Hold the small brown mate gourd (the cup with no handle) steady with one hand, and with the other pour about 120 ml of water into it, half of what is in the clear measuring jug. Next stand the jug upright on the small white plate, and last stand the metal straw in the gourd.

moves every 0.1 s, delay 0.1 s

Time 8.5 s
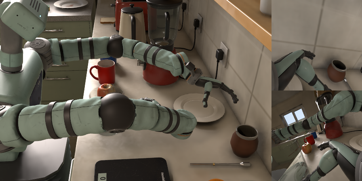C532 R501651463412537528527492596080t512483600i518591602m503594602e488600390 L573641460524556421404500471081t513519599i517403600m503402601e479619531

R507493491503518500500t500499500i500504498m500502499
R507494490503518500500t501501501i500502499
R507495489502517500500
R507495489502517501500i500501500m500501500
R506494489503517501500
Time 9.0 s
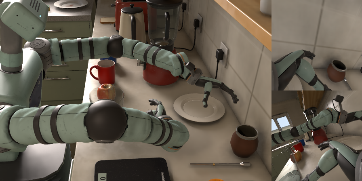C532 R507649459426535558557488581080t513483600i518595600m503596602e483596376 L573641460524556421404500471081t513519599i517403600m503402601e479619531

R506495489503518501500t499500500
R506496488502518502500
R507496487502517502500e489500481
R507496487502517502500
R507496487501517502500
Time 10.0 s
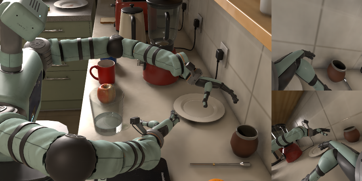C532 R519646445478526594597492525080t513483600i518596601m503596602e470598350 L573641460524556421404500471081t513519599i517403600m503402601e479619531

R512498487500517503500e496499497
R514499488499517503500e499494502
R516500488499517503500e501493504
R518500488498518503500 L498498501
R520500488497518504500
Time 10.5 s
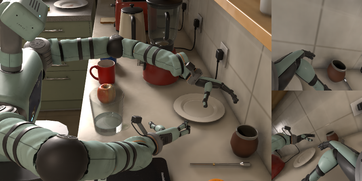C532 R528646437508527596600498493080t513483600i518596601m503596602e467596347 L573641460524556421404500471081t513519599i517403600m503402601e479619531

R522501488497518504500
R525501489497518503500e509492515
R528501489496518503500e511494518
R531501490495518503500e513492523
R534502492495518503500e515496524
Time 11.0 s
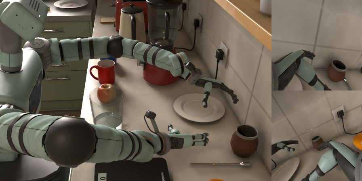C532 R543648430536534587592504460080t513483600i518596601m503596602e470590354 L573641460524556421404500471081t513519599i517403600m503402601e479619531

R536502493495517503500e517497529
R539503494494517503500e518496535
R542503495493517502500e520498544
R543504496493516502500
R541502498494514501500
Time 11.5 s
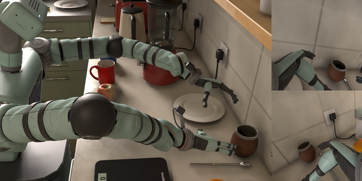C532 R566652425558545568575504434080t513483600i518596601m503596602e478588370 L573641460524556421404500471081t513519599i517403600m503402601e479619531

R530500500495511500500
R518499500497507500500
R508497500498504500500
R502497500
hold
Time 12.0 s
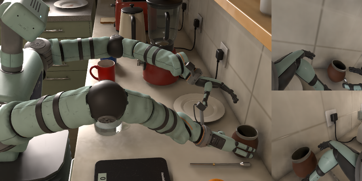C532 R578653425565550556565501424080t513483600i518596601m503596602e483589386 L573641460524556421404500471081t513519599i517403600m503402601e479619532

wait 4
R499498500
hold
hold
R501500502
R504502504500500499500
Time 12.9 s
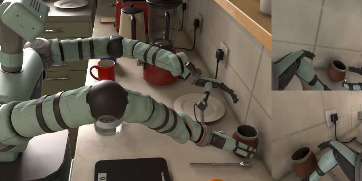C532 R579653425566550556565501424080t513483600i518596601m503596602e483589386 L573641460524556421404500471081t513519599i517403600m503402601e479619532

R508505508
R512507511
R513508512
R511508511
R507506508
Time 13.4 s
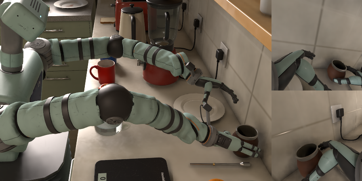C532 R585658430566550556565500424080t513483600i518596601m503596602e486596393 L573641460524556421404500471081t513519599i517403600m503402601e479619532

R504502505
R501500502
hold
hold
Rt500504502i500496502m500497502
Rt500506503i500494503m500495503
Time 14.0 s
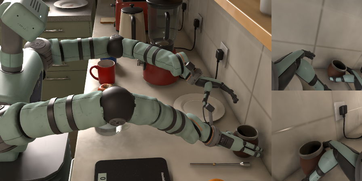C532 R587659432566550556565500424080t513483600i518596601m503596602e488599396 L573641460524556421404500471081t513519599i517403600m503402601e479619532

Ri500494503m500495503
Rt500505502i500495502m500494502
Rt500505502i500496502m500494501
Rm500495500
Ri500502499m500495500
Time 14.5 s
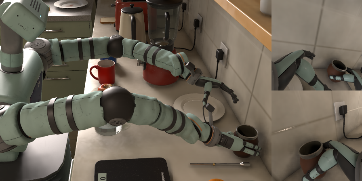C532 R587659432566550556565500424080t512491604i518589604m503588605e488599396 L573641460524556421404500471081t513519599i517403600m503402601e479619532

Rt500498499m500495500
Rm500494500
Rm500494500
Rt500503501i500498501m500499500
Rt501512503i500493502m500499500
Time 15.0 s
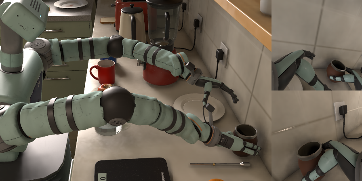C532 R587659432566550556565500424080t512488602i518587605m503581605e488599396 L573641460524556421404500471081t513519599i517403600m503402601e479619532

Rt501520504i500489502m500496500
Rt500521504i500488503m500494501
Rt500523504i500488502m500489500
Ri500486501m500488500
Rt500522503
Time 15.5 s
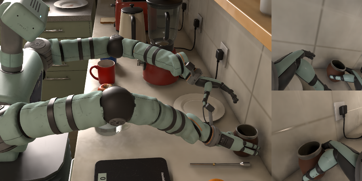C532 R587659432566550556565500424078t513492604i518584606m503583605e488599396 L573641460524556421404500471081t513519599i517403600m503402601e479619532

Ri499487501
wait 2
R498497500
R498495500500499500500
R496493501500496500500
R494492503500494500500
